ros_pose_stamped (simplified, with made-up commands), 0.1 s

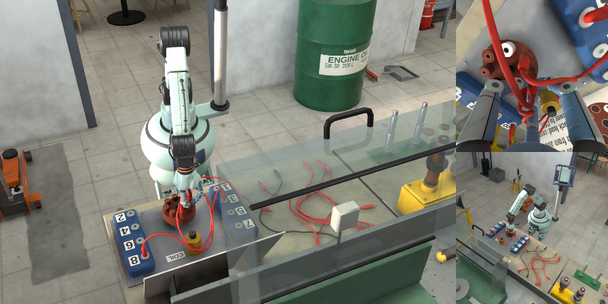R 412 -111 127, -2 0 -100, 94 34 -2, 9, tips 0 -13 144, 9 9 144, -9 7 141. Base. Camera 1617 -423 1280, -74 29 -60, 38 92 -3
pose: {position: {x: 0.4116, y: -0.1114, z: 0.1273}, orientation: {x: -0.573, y: -0.819, z: 0.005, w: 0.008}}
gripper: {position: 0.0088}
thumb: {thumb_x: 0.0000, thumb_y: -0.0129, thumb_z: 0.1445}
index: {index_x: 0.0087, index_y: 0.0093, index_z: 0.1438}
middle: {middle_x: -0.0092, middle_y: 0.0070, middle_z: 0.1415}
base: {forward: 0.0000, left: 0.0000, turn_left: 0.000}

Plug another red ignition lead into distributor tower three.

pose: {position: {x: 0.4107, y: -0.1110, z: 0.1123}, orientation: {x: -0.574, y: -0.819, z: 0.005, w: 0.007}}
gripper: {position: 0.0201}
thumb: {thumb_x: 0.0000, thumb_y: 0.0135, thumb_z: 0.1272}
index: {index_x: -0.0202, index_y: -0.0117, index_z: 0.1171}
middle: {middle_x: 0.0158, middle_y: -0.0089, middle_z: 0.1217}
